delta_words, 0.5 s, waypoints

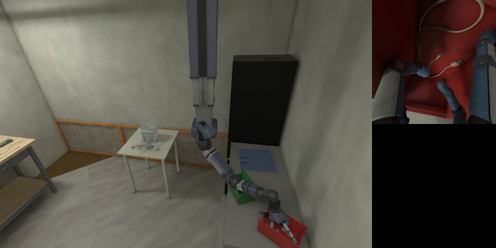R 522 1194 681, 27 92 -30, 93 -17 32, 27, tips 0 -22 132, 109 0 134, 0 21 132, -114 0 130. Base. Camera 2142, -3 50 86, 100 6 0

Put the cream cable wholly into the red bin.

R up 74 tipaway 0 open 1t500500501i506500495m500500500r499500499 B500500500
